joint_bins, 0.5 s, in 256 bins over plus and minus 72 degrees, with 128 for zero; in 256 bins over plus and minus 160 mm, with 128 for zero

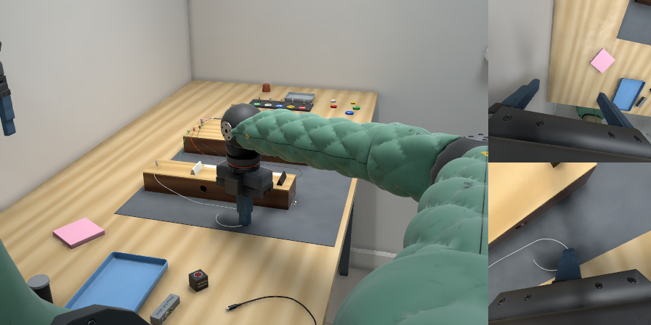R joints 81 11 -93 69 -97 82 74, 900 94 814, 0 0 -100, -26 -96 0, 0. L joints 127 -14 128 105 -122 -59 -70, 704 539 1044, 0 0 -100, 0 -100 0, 110. Torso joints 645. Camera 15 -235 1374, 85 32 -41, 34 -94 -2

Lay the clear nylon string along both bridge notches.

129 128 128 129 128 129 129 0 128 128 128 128 128 128 128 255 128
